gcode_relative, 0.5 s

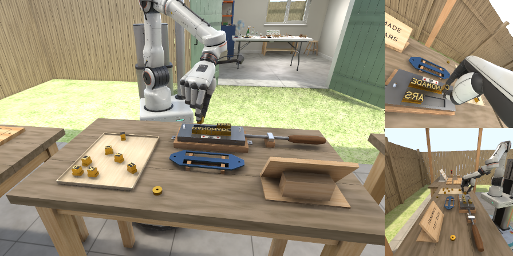R 545 135 960, 12 -11 -99, 79 -58 17, 5, tips 21 49 177, 22 86 178, 10 64 89, -14 60 79, -31 60 72. Base. Camera 1246 -39 1294, -86 17 -47, 20 98 -1

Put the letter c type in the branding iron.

G91 G1 X-12.9 Y46.8 Z-13.9 A-0.5 B-0.4 C15.5 S0.0
